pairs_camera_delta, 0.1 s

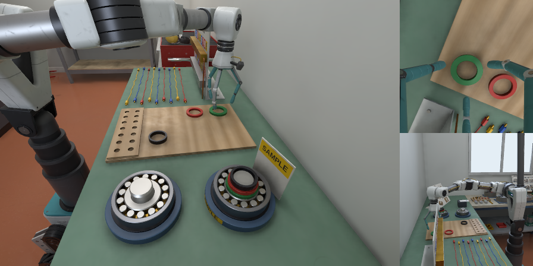R 83 -134 774, -4 79 61, -99 4 -11, 93, tips 0 -53 199, 46 26 199, -46 27 200. Base. Camera 1270, 3 -80 -60

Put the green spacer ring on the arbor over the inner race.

position x=+0 y=+5 z=+3 grip=+1 thumb thumb_x=+0 thumb_y=+0 thumb_z=+0 index index_x=+0 index_y=+0 index_z=+0 middle middle_x=+0 middle_y=+0 middle_z=-1 | base forward=+0 left=+0 turn_left=+0.0
